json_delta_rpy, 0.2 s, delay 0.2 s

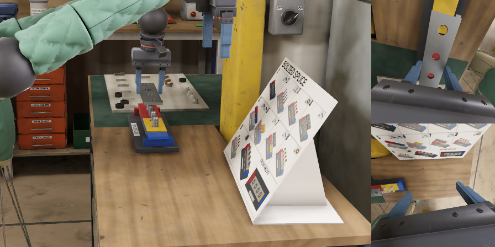R 605 -713 332, 0 0 -100, 0 -100 0, 110. L 566 -241 115, -4 2 -100, -99 12 4, 54. Camera 164 -1978 581, 27 91 -30, 96 -28 3

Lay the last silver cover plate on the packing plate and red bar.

{"left": {"position": {"x": -2.1, "y": -20.4, "z": -5.6}, "rotation": {"roll": 0.0, "pitch": -0.6, "yaw": 0.1}, "grip": 0.40}}
